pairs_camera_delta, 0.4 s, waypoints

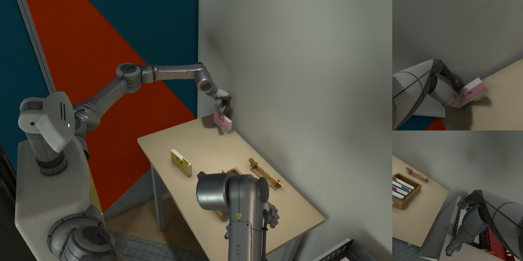R 137 252 810, -1 78 63, 92 -24 31, 104, tips 9 -10 133, 25 112 135, 7 113 135, -11 113 131. L 132 -93 1536, -1 78 63, -83 34 -44, 6, tips 16 -34 135, 17 -67 135, 7 -47 80, -11 -43 71. Base. Camera 995, 1 -78 -63

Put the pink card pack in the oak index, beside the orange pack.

R: position x=+0 y=+0 z=+0 | L: position x=-1 y=+4 z=+2 rotation rx=+0.1 ry=+0.1 rz=+0.0 grip=-2 thumb thumb_x=+1 thumb_y=-3 thumb_z=+0 index index_x=+0 index_y=+1 index_z=+0 middle middle_x=+0 middle_y=+0 middle_z=+0 ring ring_x=+0 ring_y=+0 ring_z=+0 | base forward=+0 left=+0 turn_left=+0.0
